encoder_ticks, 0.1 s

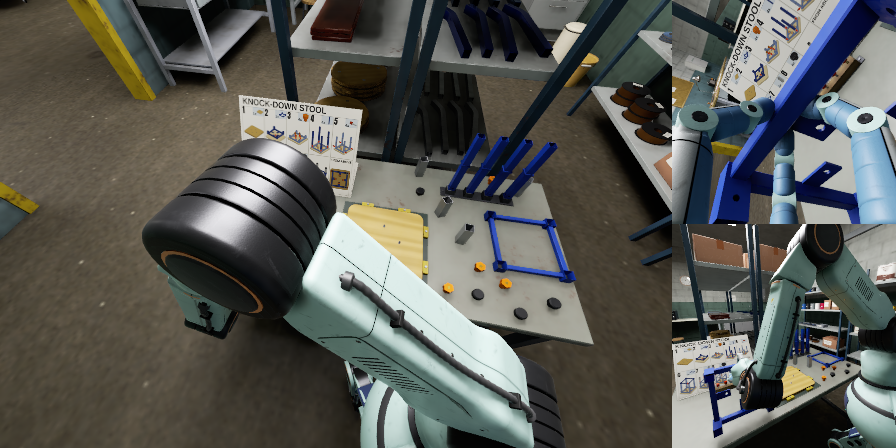R joints -59 41 115 -95 83 -21, 423 284 264, 89 -40 -21, -19 8 -98, 23, tips 0 -16 144, 17 12 147, -18 11 147. Torso joints 267. Base. Camera 42 195 783, 54 -12 -84, -21 -98 0
1382,2514,3353,966,2990,1809,23,0,-16,144,17,12,147,-18,11,147,267,0,0,2048

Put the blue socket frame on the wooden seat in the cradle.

1382,2509,3358,966,2990,1811,23,0,12,126,-20,-11,113,20,-11,113,267,-1,-2,2048
